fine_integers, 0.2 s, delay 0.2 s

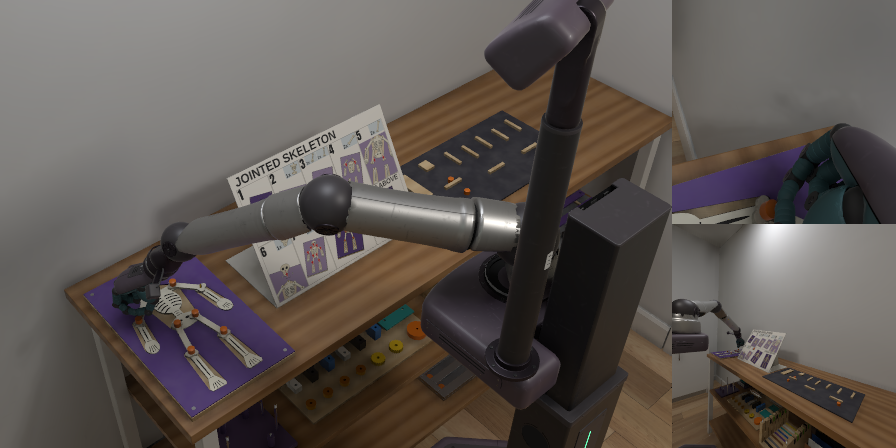R 613 502 41, -1 0 -100, 76 65 0, 0, tips 17 41 106, 19 51 107, 7 45 63, -10 42 57, -22 41 51. Base. Camera -569 975 1364, 57 -49 -66, -65 -76 0
61275,50185,4052,-13153,-28443,12,0,1738,4105,10585,1947,5067,10697,687,4451,6310,-983,4177,5665,-2179,4125,5135,0,0,0

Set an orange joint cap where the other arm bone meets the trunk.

61294,50194,4661,-13155,-28447,6,0,2037,5960,9289,2328,3337,9369,687,4463,6313,-1030,4318,5525,-2154,4152,5097,-6,-25,2
